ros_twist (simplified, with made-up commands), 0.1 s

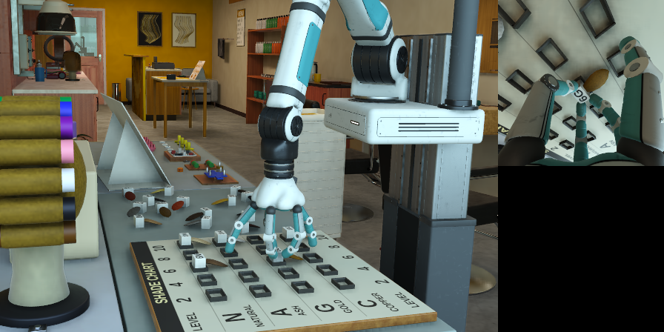R 393 328 47, 0 0 -100, -9 100 0, 28, tips 0 -21 145, 89 -29 145, 13 18 145, -13 18 145, -89 -29 145. Base. Camera 684 1479 433, -19 -96 -18, -98 19 2

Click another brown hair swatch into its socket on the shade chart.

twist: {linear: {x: -0.003, y: 0.002, z: -0.035}, angular: {x: 0.00, y: 0.00, z: 0.00}}
gripper: {position: 0.013}
thumb: {thumb_x: 0.000, thumb_y: 0.000, thumb_z: 0.000}
index: {index_x: 0.000, index_y: 0.000, index_z: 0.000}
middle: {middle_x: 0.000, middle_y: 0.000, middle_z: 0.000}
ring: {ring_x: 0.000, ring_y: 0.000, ring_z: 0.000}
little: {little_x: 0.000, little_y: 0.000, little_z: 0.000}
cmd_vel: {linear: {x: 0.000, y: 0.000}, angular: {z: 0.00}}
